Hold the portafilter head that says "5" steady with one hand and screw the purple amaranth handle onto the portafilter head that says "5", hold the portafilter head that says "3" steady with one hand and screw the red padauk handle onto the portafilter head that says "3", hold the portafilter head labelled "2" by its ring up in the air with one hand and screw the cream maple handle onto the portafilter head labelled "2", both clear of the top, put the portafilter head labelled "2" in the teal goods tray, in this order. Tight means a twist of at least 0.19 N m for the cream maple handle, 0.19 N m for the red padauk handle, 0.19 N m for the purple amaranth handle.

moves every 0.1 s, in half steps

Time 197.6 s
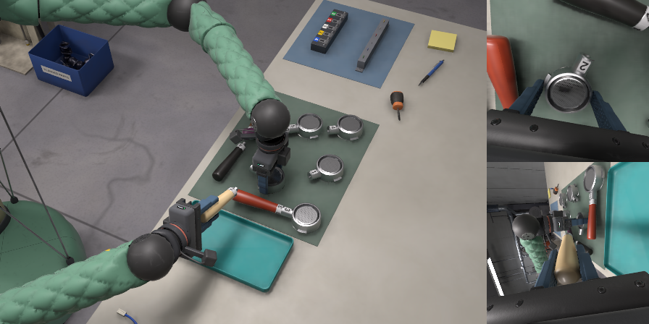C551 R478787450551535579497592461029e327796385 L509825498500600500543500590069e451776611

L498496500500500500460
L498494500500500500490
L498494500500500500490
L496496499500500500490
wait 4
L498480500
L498460500
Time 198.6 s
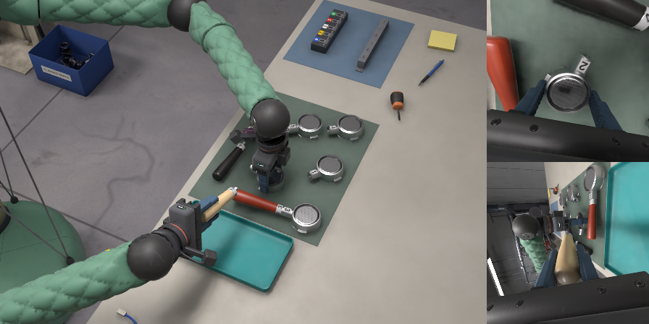C551 R478787450551535579497592461029e327796385 L509824497500600500543500590069e452776611

L498426500
L496402499500496500500
L494404497498486500500
L491428494498472502500e506480479
L488460488495446505500e504494476
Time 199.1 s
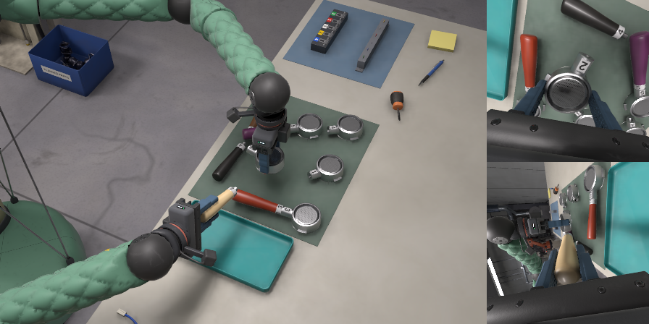C551 R477787450551535579497592461029e327796385 L508804497500600498532501595069e453769611

L487482481494422509500e501512474
L482494477494406513500e499524473
L480496474493400515500e499526473
L478494474495398515500e499526473
L478492474497398518500e499524473
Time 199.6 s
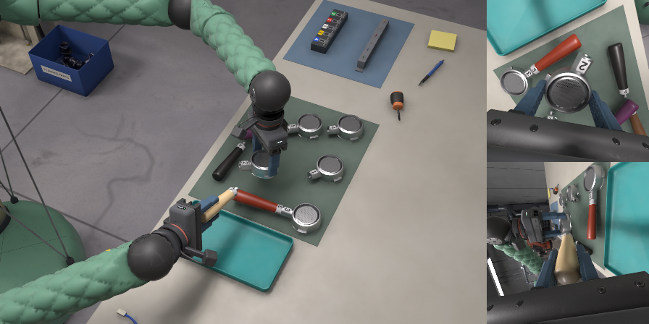C551 R478787450551535579497592461029e327796385 L505803492493599491457506590069e453773608

L480494474497406520500e498522475
L481494478499420518500
L483488479500446512500
L482486477499470506500
L480484476500488502500
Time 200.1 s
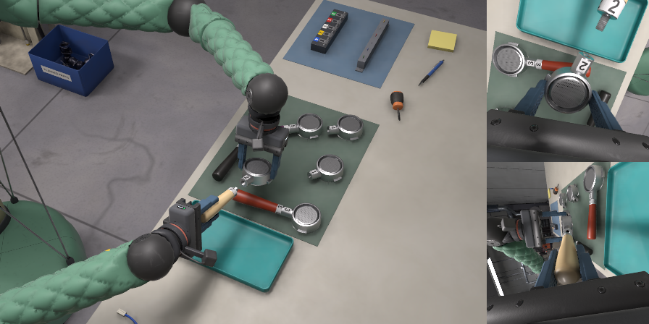C551 R478787450551535579497592461029e327796385 L500801484489598482408496538069e452776605

L480484476
L487488483
L492490490
hold
hold
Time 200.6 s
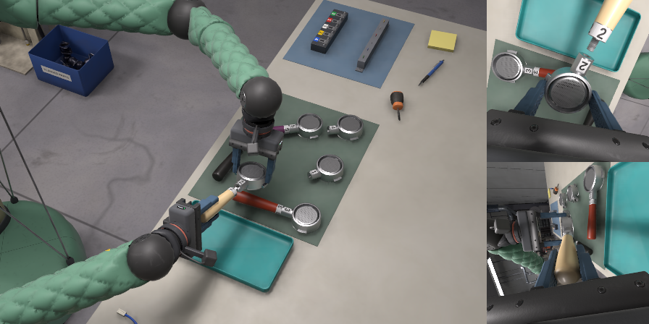C551 R478787450551535579497592461029e328796385 L497800481489598482407496537069e453776602

hold
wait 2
R498498502
R501500504
R503502507502500498500
R503500509
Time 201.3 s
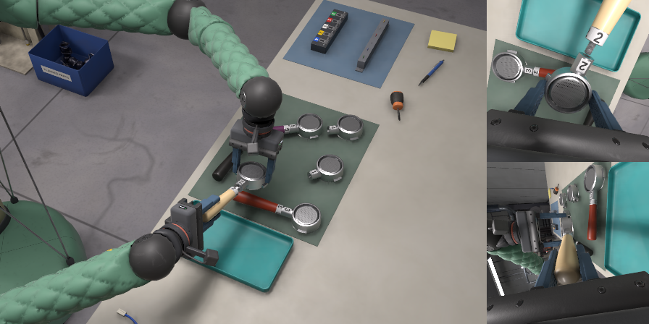C551 R478788451551534579497592462029e328796386 L497800481489598482407496537069e453776602

R502500511
R501498506500500500500
R499496504503502505500
R497496504516510525500e513488504
R497498504531520546500
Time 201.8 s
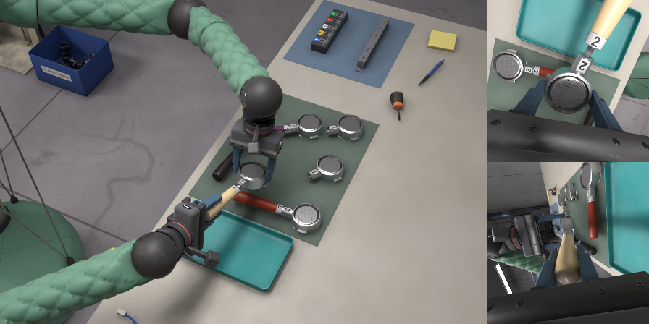C551 R479788452551534579483594470029e329796386 L498800481489598483407496537069e453776602

R498496502545530569500
R498496502553536580500
R498496502558538587500
R498496502558538587500e511464494
R500496502557538589500
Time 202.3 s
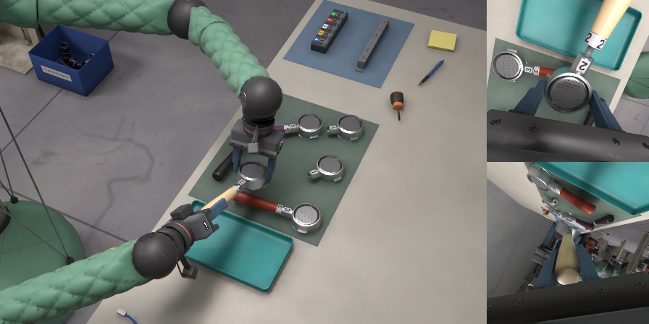C551 R479788452551534579420552529029e328787382 L498800481489598483407496537069e453776602

R498496502559540592500
R497498504559540592500
R498496502559540592500e514460498
R498496502559540592500
R498496502559538592500e516456501
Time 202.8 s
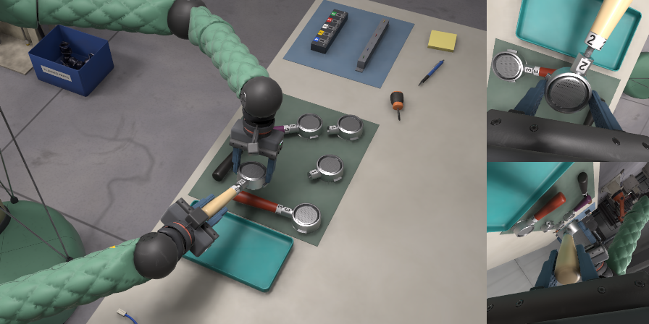C551 R479788452551534579436453561029e327774378 L497800481489598483407496537069e453776603

R497498504561540592500
R497496504561540594500
R498496502559540594500
R498496502559538592500e521448508
R497498504561538592500
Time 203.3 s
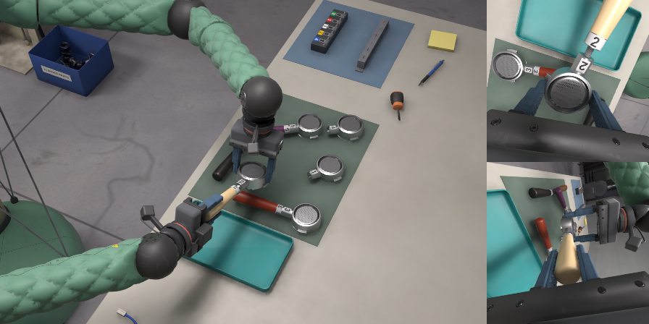C551 R479788452551533579525406524029e328758376 L497800481489598483407496537069e453776603

R498496502561540594500
R497494504559538592500
R497496504559538592500
R497496504561540594500
R497496504561540594500
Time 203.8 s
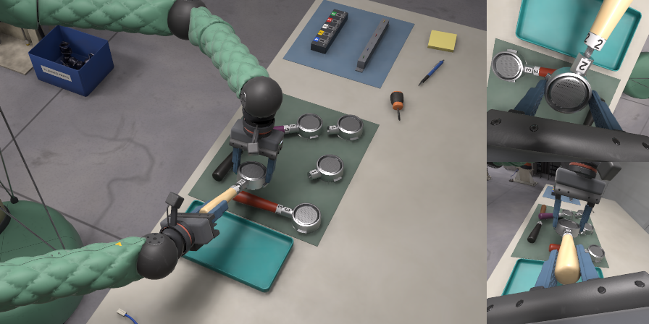C551 R479788452551534579585467459029e330742377 L497800481489598483407496537069e453776602

R497496504559538590500
R497496504559538590500e534450528
R497496504559538592500
R497494504559538594500
R497496504561540594500
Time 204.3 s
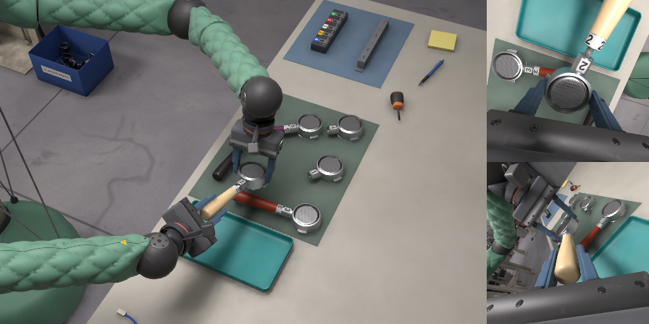C551 R479788452551534579556556439029e333725382 L497800481489598483407496537069e453776602

R497496504559538592500
R499496504551534580500
R497496504542528564500
R497496504526516539500
hold
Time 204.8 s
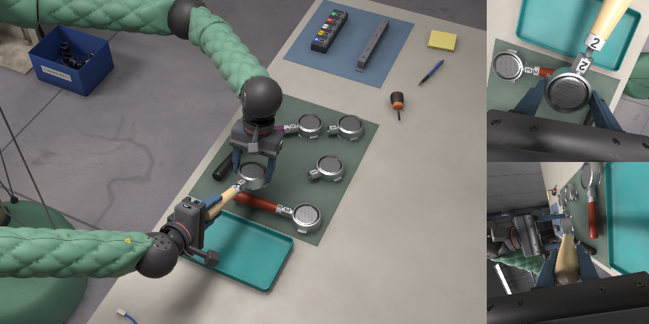C551 R479788452551535579488594467029e337714387 L497800481489598483407496537069e453776602

hold
hold
R497498504500500498510
hold
hold
hold
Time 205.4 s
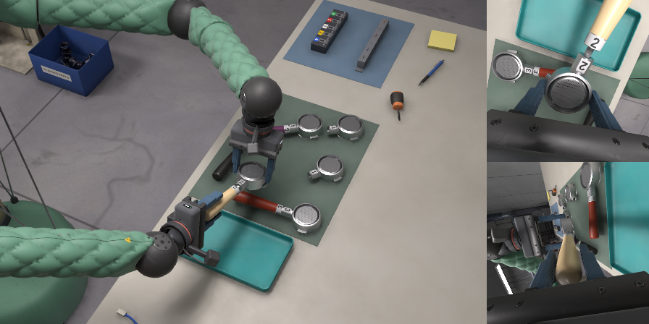C551 R479788453551534579488594467039e337714388 L497800481489598483407496537069e453776602

R496498499493494491500
R496496499479486468500
R498496500463476443500 L498494500498500502500
R496496497450466424500
R496496499444462413500
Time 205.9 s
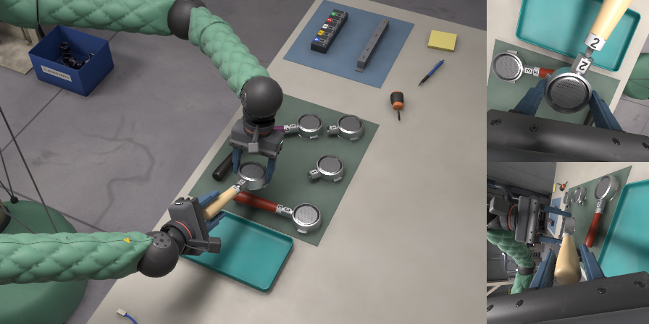C551 R479788453551534579522583450039e335720384 L497800481488598482407496537069e453776602

R496496499441460408500
R496498499441460406500
R498496500441462408500
R498498500441462408500
R496496501441460408500e505570497
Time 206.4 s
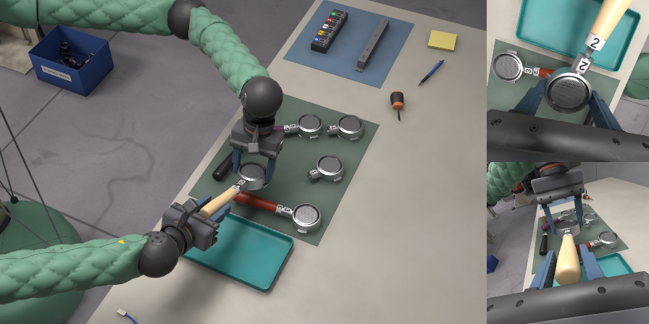C551 R479788453551534579586488450039e331737378 L497800481488598482407496537069e453776602

R496496499441460408500
R498494500441460408500
R496498499441460408500
R496498499441460406500
R496496499443462409500e510572510
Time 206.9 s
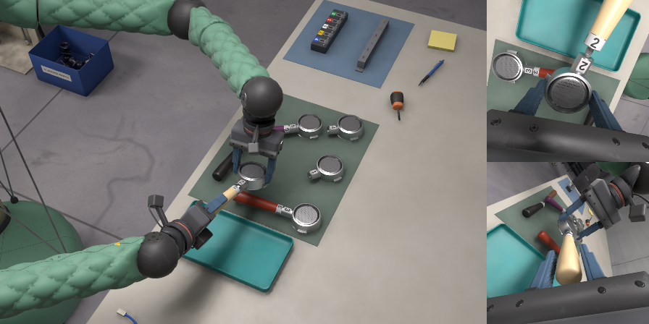C551 R479788452550534579544411510039e329754376 L497800481488598482407496537069e453776602

R496496499441460406500
R496494501439460406500
R498498502441460406500
R498496500441460408500e513566519
R498498500441462408500
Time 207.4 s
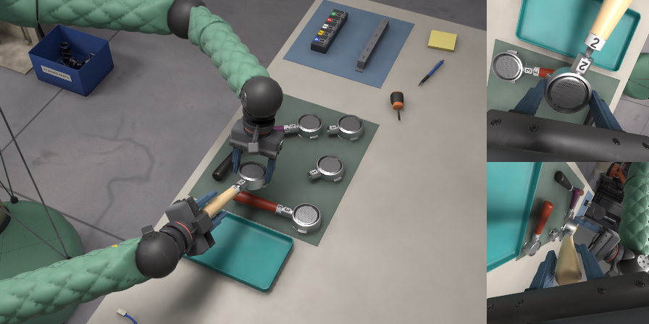C551 R479788452550535579453434559039e328769377 L497800481488598482407496537069e453776603

R498494502441460406500
R496496501441460406500e516562525
R496496499439460406500
R496496499441460408500
R498496502441460408500e516550527 L496494499
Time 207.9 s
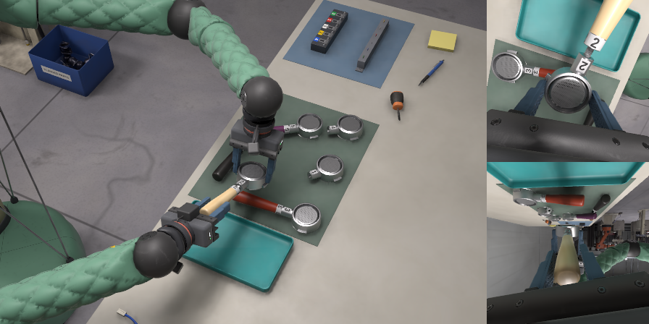C551 R479788452550534579414532540039e328784381 L497800481488598482407496537069e453776603

R498498500443462411500
R498496500444462413500
R496496501444462413500
R496496501446464415500
R496498499452468427500e514528523
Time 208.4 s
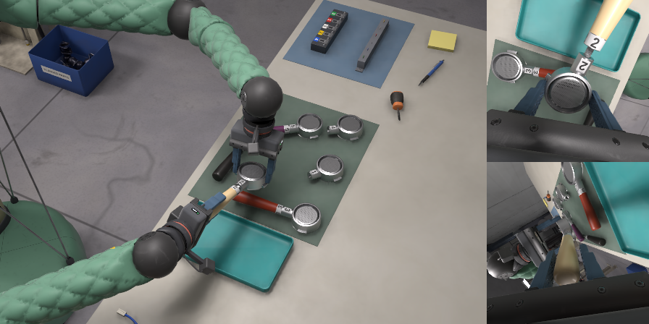C551 R479788452551534579468593480039e329795386 L497800481488598482407496537069e453776602

R498496500461476442480
R498494500481488470500
R498496502494496489500
hold
R496496499
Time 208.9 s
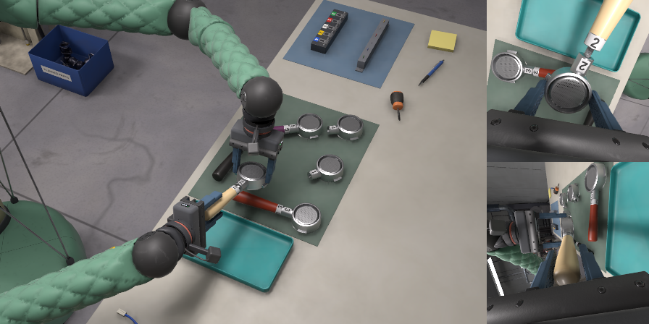C551 R479788453551534579498592461029e329797387 L497800481488598482407496537069e453776602

hold
R496496499505502507500
R496496499518510527500
R496496499532520550500
R496496499545530569500
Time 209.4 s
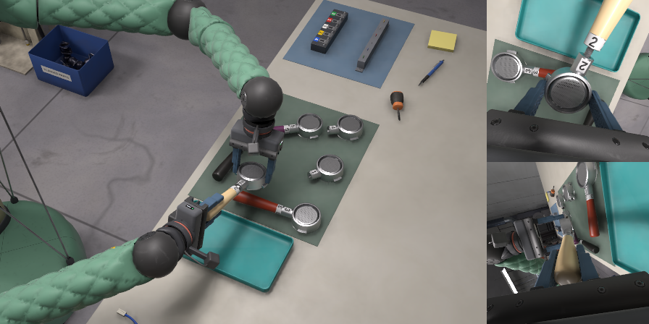C551 R479788452551534579475594475029e329795386 L497800480488598482407495537069e453776602

R496496499553536580500
R496496499558538587500e509466493
R496494499558536587500
R496496499559538590500
R496496499559540592500
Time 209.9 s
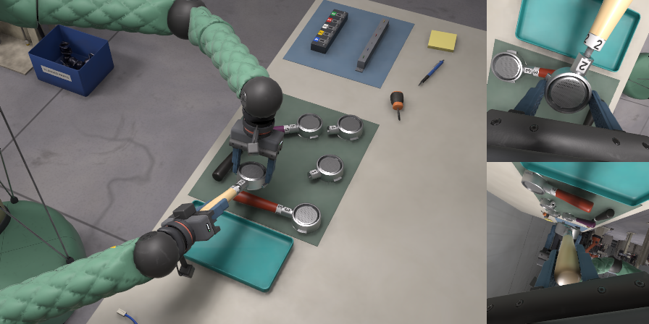C551 R479788453551534579416542536029e328785382 L497800481488598482407495537069e453776602

R496496499561540592500e511460494
R496496499561540592500
R496494499559538592500
R496494499559538592500
R496496501559538592500
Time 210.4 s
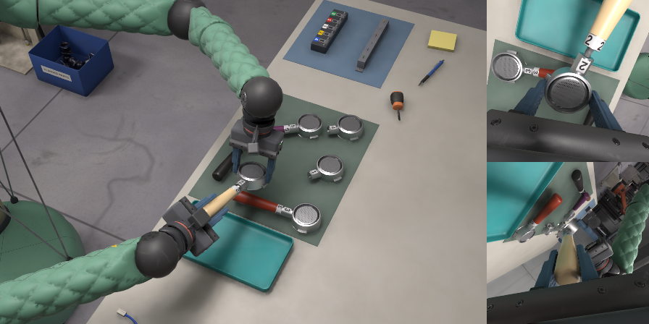C551 R480788453551534579444443560029e328771378 L497800481488598482407495537069e453776602

R496496501561540594500e516452503
R494496501561538592500
R494494501561538594500
R496496501559538592500
R496494499559538592500e524450512
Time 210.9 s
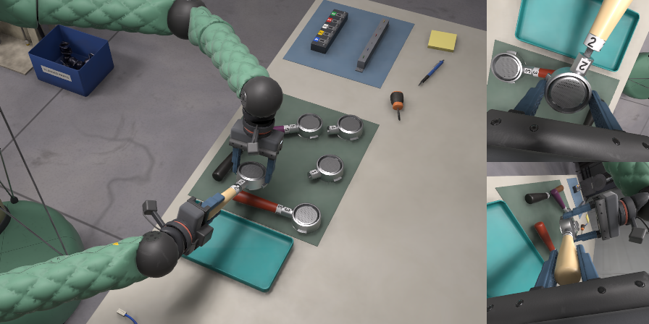C551 R479788453551534579537408516029e329756376 L497800481488598482407495538069e453776603

R496496499559538590500
R496494501559538590500
R496498501561540592500
R498494500559538592500
R496494499561540594500e528452523
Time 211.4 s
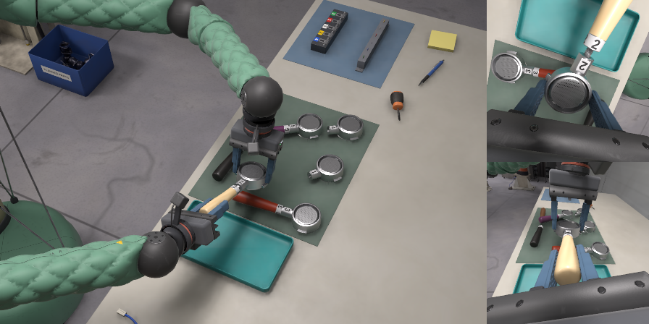C551 R480788453551534579586478454029e331739378 L497800480488598482407495537069e452775603

R496496501559538592500
R496496499561538592500
R496492499559538590500e535450533
R496496501559538592500e534448536
R496496501559538592500
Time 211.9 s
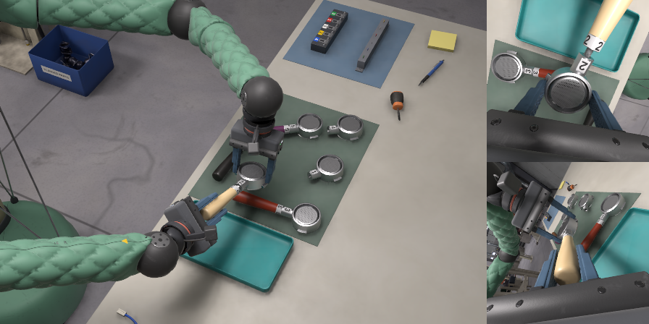C551 R480788453551534579539572443029e334722383 L497800480488598482407495537069e453776603

R496496501553532580500
R496496499542526562500
R496496499524514537500
hold
hold
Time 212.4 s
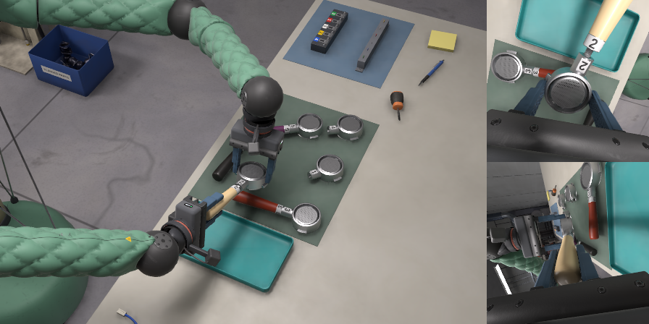C551 R480788453551535579488593466029e337714387 L497800481488598482407495537069e453776602

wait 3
R494496499
hold
hold
R494496499502498500510
hold
hold
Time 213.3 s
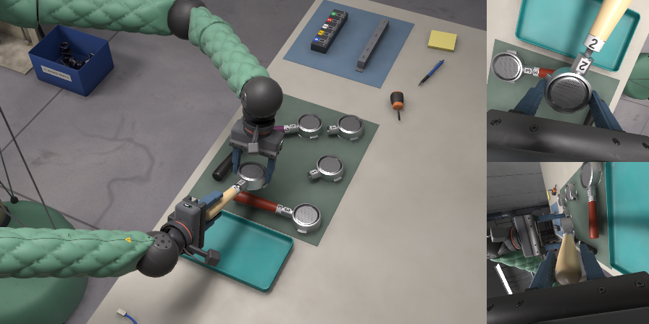C551 R479788453551534579489594467039e337715387 L497800481488598482407496537069e453776602

hold
R498496500498500498500
R498496500486492477500
R496496499469480454500
R496498499455470431500
